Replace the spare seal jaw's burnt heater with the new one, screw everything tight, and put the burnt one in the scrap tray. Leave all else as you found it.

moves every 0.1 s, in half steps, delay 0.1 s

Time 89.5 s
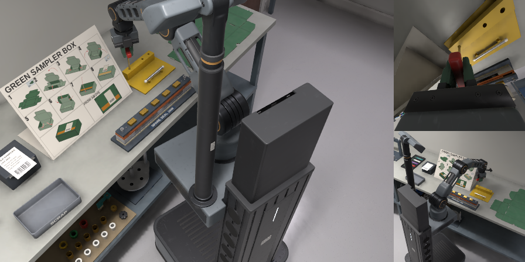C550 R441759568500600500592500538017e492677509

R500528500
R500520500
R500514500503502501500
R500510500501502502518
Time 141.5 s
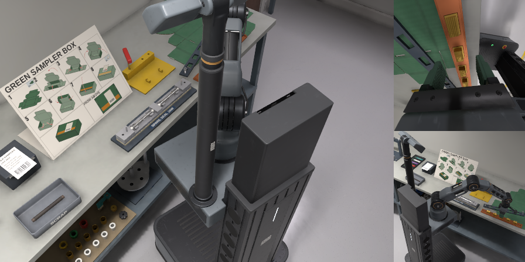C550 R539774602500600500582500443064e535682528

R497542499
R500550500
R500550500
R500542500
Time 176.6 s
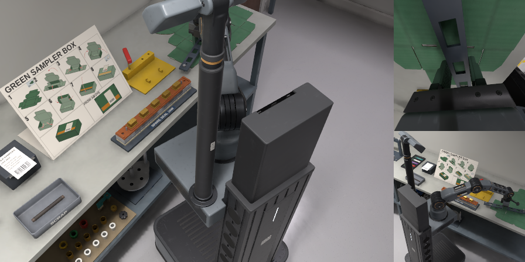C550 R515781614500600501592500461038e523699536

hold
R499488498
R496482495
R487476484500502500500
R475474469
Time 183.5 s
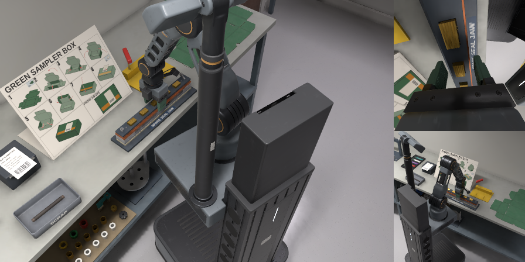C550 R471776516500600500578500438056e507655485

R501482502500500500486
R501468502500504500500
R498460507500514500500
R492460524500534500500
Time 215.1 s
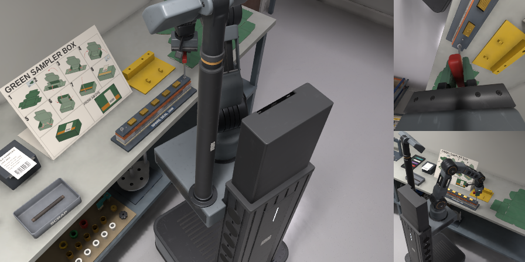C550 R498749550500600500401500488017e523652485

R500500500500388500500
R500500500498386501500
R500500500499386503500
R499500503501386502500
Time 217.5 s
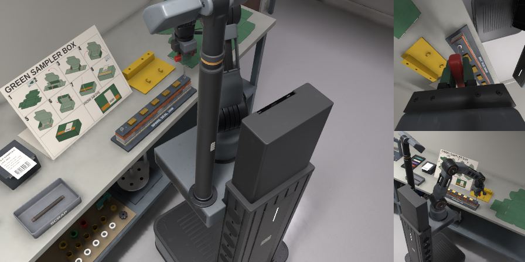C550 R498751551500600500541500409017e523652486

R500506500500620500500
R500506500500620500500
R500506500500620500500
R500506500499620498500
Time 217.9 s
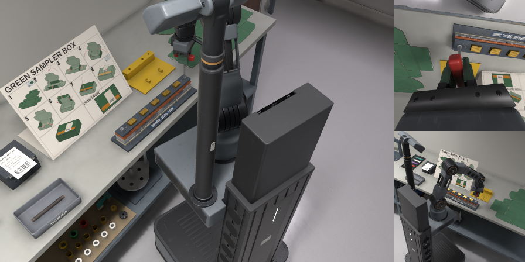C550 R498751551500600500457500410017e523652486

R500506500499618498500
R500506500502620499500
R500506500502618499500
R500506500500618500500
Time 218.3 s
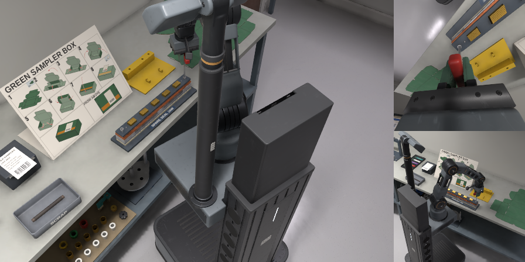C550 R498751550500600500403500475017e523652486

R500506500500618500500
R500506500500612500500
R500506500500572500500
R500506500500528500500
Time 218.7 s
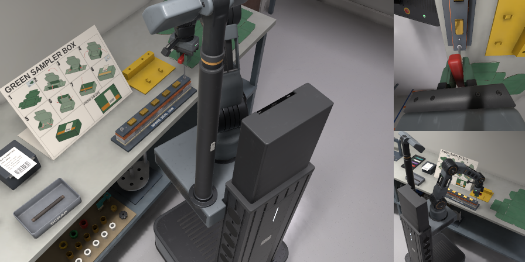C550 R498751550500600500412500548017e523652486

hold
hold
R500506500500528500500
R500506500500554500500
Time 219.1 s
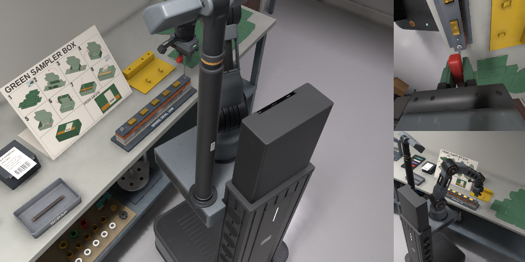C550 R498751550500600500424500565017e523652486

R500506500500564500500
R500506500500564500500
R500506500500566500500
R500506500500568500500
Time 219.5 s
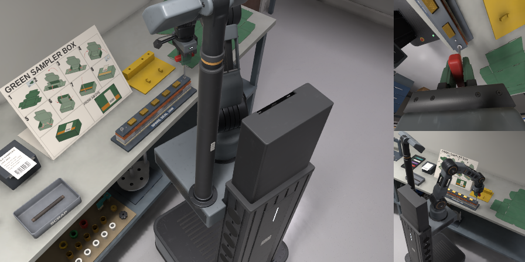C550 R498751550500600500455500589017e523652486

R500506500500570500500
R500506500498568501500
R500506500498552501500
R500506500498538501500
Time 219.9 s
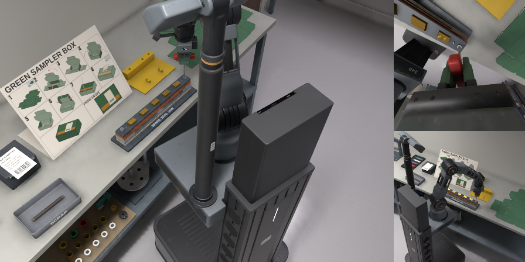C550 R498751550500600501498499600017e523652486

R500506500498532501500
R500506500498530501500
R500506500498530501500
R500500500500494500500
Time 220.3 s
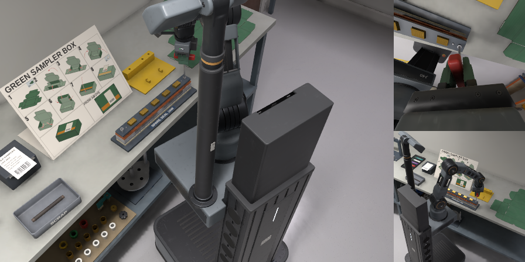C550 R498751550500600500517500599018e523652486

hold
R500500500500496500500
hold
hold
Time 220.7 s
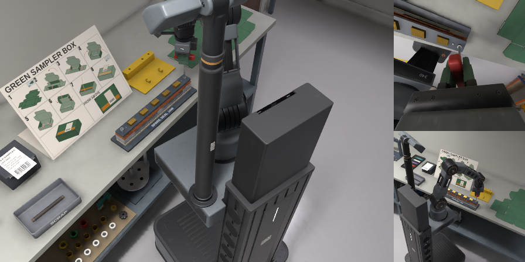C550 R498751550500600500514500599017e523652486

R500490500
R500478500500496500500
R495470493500476500500
R487470484500452500500
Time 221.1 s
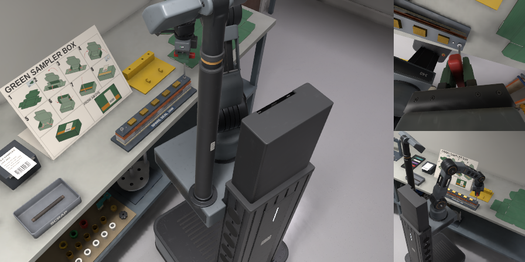C550 R498748550500600500511500599017e523652485

R475474469498422501500
R467480459498402501500
R462484453498392501500
R461488451498390501500
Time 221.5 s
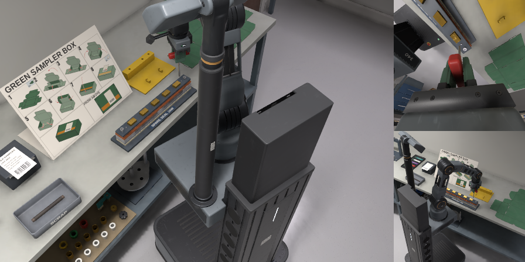C550 R492743543500600500452500588017e524650479

R461490451498390501500
R461492451498390501500
R461492451498390501500
R461492451498390501500
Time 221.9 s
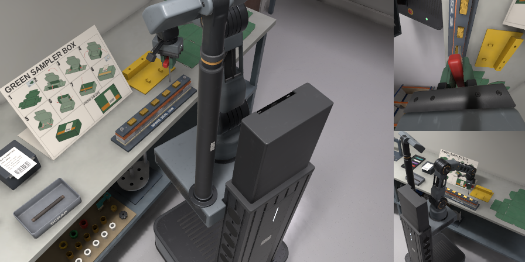C550 R483741532501600500403501524017e525649473

R461492451499390503500
R461494451499390503500
R461496451498390501500
R461496451498390501500
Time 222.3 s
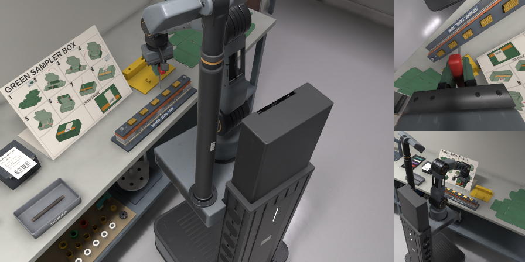C550 R475740521500600500416500445017e527648469

R462494453498390501500
R461494451498390501500
R460496451498390501500
R461498451498392501500
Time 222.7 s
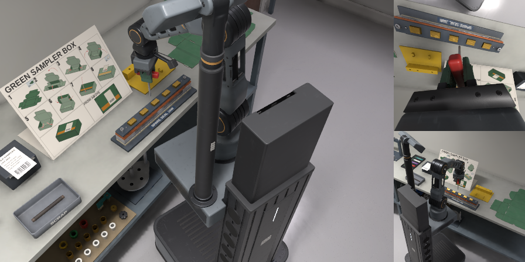C550 R468739512500600500474500404017e527648467

R461498451498390501500
R461498451498390501500
R462498453498392501500
R462500453498390501500
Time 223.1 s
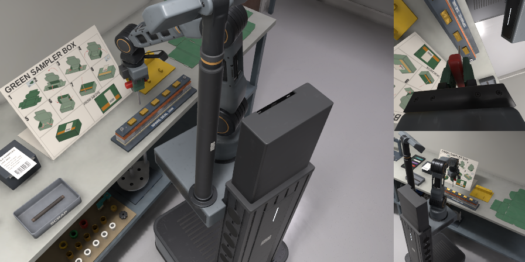C550 R459738501501600500553500415017e525648467

R460502451498388501500
R461502451498392501500
R461504451498390501500
R463508454498394501500
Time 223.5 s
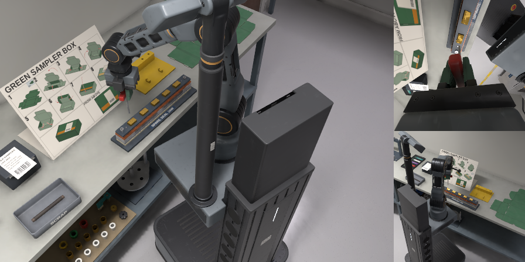C550 R449738489501600500600499491017e521649467

R472516466498416501500
R482520477498438501500
R493518488498466501500
R499514496499488503500
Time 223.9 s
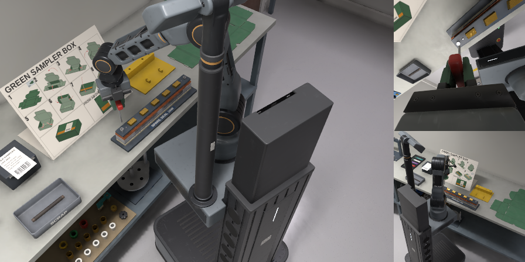C550 R444742482501600500589499546017e516650467

R501508502
hold
hold
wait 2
R498510494500482500500
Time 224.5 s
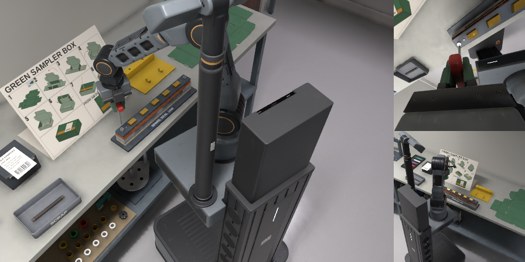C550 R444744482500600500588500548017e515650467

R499520492500466500500
R500522494499474498500
R501520497
R500516500500498500500
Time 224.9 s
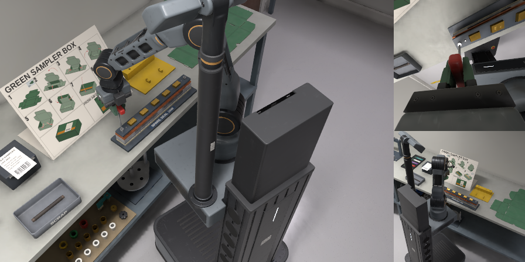C550 R444747481500600500579500562017e513650467

R500514500
R500512500
R500510500
hold
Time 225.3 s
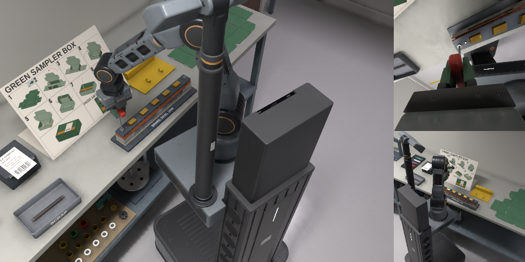C550 R444750481501600500578499562017e511651467

hold
R500502500500544500500
R502502499501590502500
R502502499501606502500
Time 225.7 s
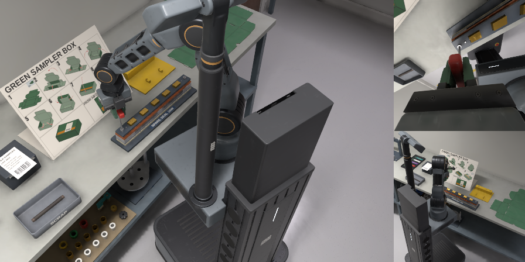C550 R444750481501600500590499544017e511651467

R500502500500608500500
R500502500499608498500
R500502500500610500500
R500502500500608500500
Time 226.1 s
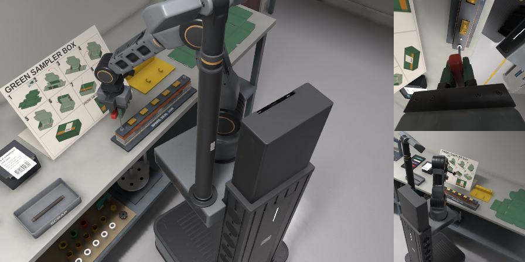C550 R444750481500600500594500467017e511651467

R500502500500608500500
R500502500500608500500
R500502500502608499500
R500502500502608499500
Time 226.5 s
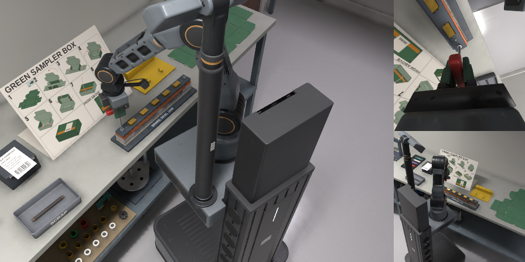C550 R444750481500600500542500409017e511651467

R500502500500608500500
R500502500500608500500
R500502500500608500500
R500502500502606499500
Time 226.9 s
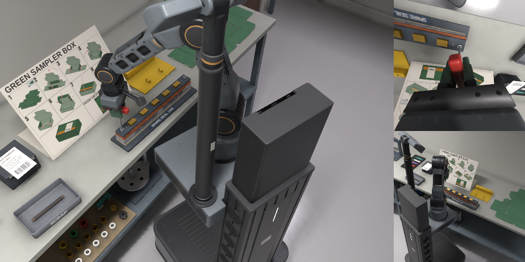C550 R444750481501600500464500407017e511651467

R500502500502606499500
R500502500500608500500
R501502502501610502500
R502502499503608501500
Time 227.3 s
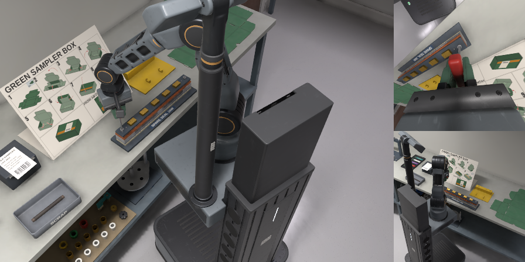C550 R444750481500600500408500461017e511651467

R500502500502608499500
R500502500500608500500
R501502502500608500500
R500502500502606499500
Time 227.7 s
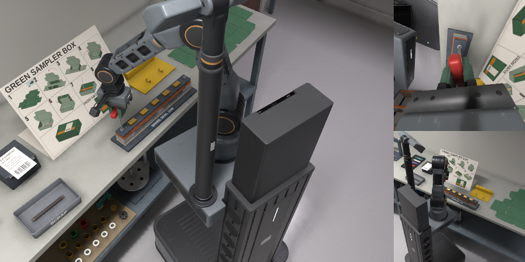C550 R444750481500600500408500539017e511651467

R500502500502600499500
R500502500500564500500
R501502502500524500500
hold
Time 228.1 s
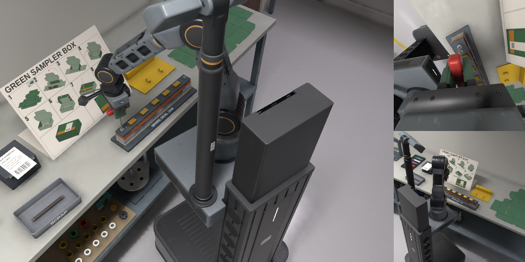C550 R444750481500600500444500583017e511651467

hold
R500496500500496500500
R500492500500492500500
R500488500500490500500
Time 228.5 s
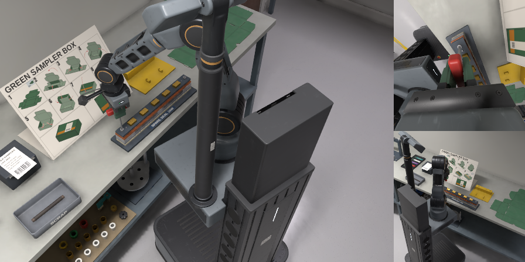C550 R444750481500600500443500582017e511651467

R500490500500486500500
R500494500500480500500
R500498500500468500500
R500500500500436500500
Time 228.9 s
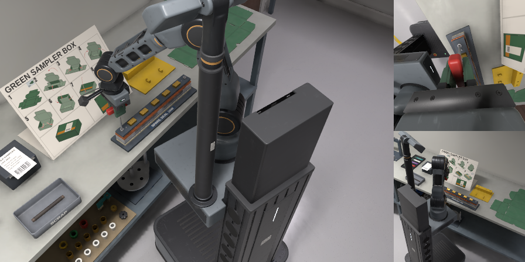C550 R444748481500600500433500574017e512651467

R500500500497404499500
R502500499497390499500
R501500502498388501500
R501500502500388500500
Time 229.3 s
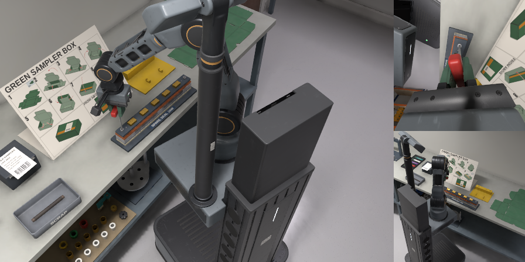C550 R444749481500600500401500513017e512651467

R500500500500386500500
R500500500498386501500
R500500500498386501500
R500500500498384501500
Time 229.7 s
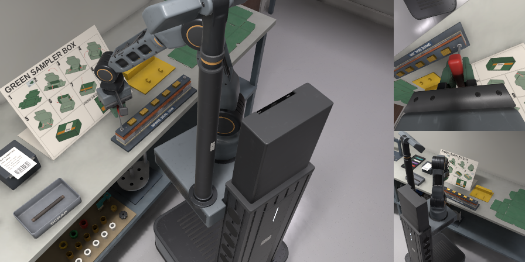C550 R444749481500600500425500434017e512651467

R500500500500386500500
R501500502500388500500
R500498500499386498500
R500498500497384499500
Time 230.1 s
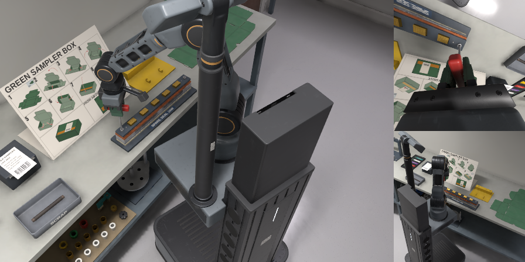C550 R444749481500600500500500400017e512651467

R500500500498386501500
R501502502498388501500
R500500500500386500500
R500500500500384500500
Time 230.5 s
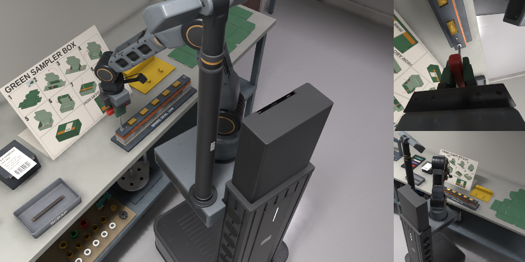C550 R444749481500600500567500426017e512651467

R500500500498386501500
R500500500498384501500
R500500500498386501500
R500500500500386500500
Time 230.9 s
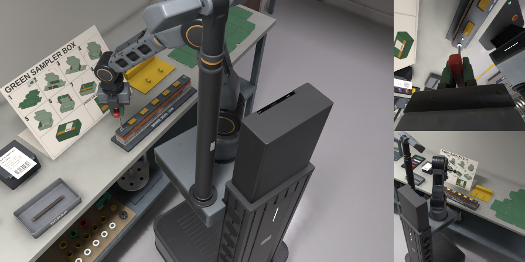C550 R444749481500600500600500503017e512651467

R500500500500386500500
R500500500498384501500
R500500500498392501500
R500502500498434501500
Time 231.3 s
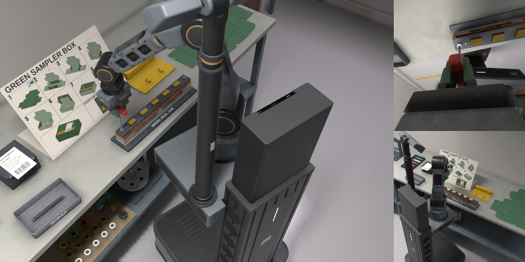C550 R444749481500600500555500583017e512651467

R500506500500476500500
R500510500
R500510500500508500500
R500506500500544500500
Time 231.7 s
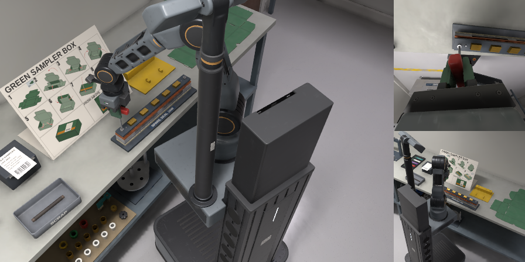C550 R444750481500600500539500592017e511651467

R500502500500586500500
R500502500500606500500
R502502499500610500500
R502502499502610499500
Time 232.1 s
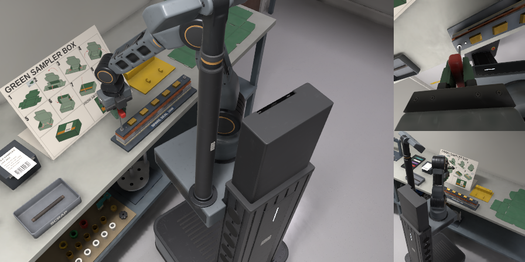C550 R444751481500600500585500553017e511651467

R500502500502612499500
R500502500499612498500
R500502500500610500500
R502502499500610500500
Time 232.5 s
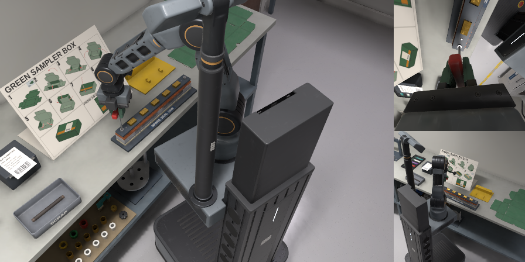C550 R444751481500600500597500475017e511651467

R502502499500612500500
R502502499500612500500
R500502500500612500500
R500502500500612500500
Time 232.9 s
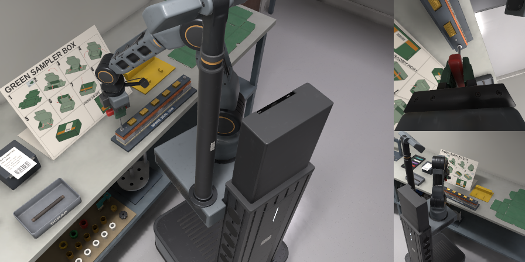C550 R444751481500600500548500412017e511651467

R500502500499612498500
R500502500500608500500
R502502499502610499500
R502502499502610499500
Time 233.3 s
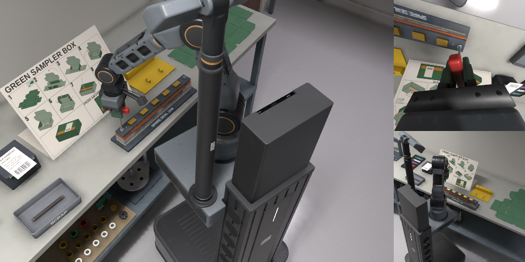C550 R444751481500600500478500403017e511651467

R500502500500612500500
R500502500500608500500
R500502500500608500500
R500502500502608499500
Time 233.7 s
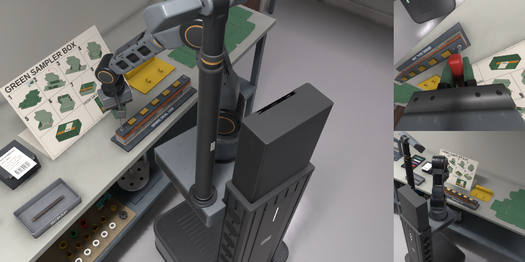C550 R444751481500600500409500458017e511651467

R500502500500610500500
R500502500500608500500
R500502500500608500500
R500504500502610499500
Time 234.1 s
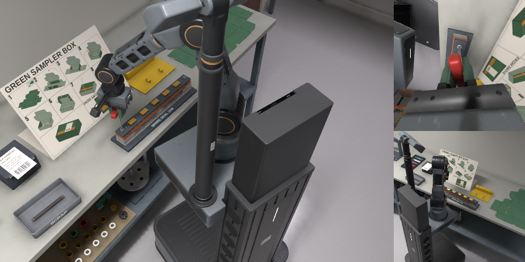C550 R444751481500600500407500537017e511651467

R500504500502604499500
R500502500500564500500
R500502500500522500500
hold
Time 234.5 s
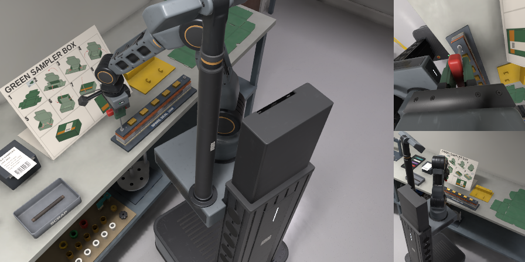C550 R444751481500600500443500582017e511651467

hold
R500498500499496498500
R500492500500492500500
R502488499500488500500
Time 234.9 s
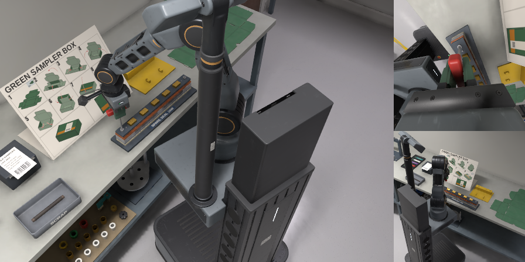C550 R444751481500600500443500582017e511651467

R502488499500484500500
R498494501500478500500
R498498501498468501500
R500500500498438501500
